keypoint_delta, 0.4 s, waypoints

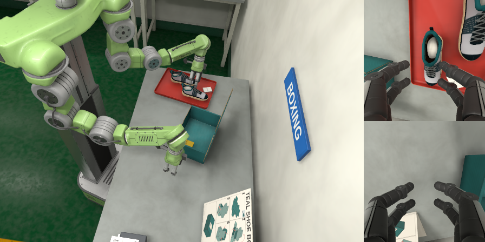R 37 1044 511, 0 100 0, 38 0 92, 36, tips 18 -26 147, 18 26 147, -18 26 147, -18 -26 147. L 155 1088 1098, -7 97 -24, 30 25 92, 54, tips 18 35 147, 18 -35 147, -18 -35 146, -18 34 146. Base. Camera 2014, 6 80 59, 100 -7 0

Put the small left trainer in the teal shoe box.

R500500500498500496502500505t500500500i500501500m500500500r500500500 L491551504501503509503497487t500506500i500495500m500494500r500506500 B500500500
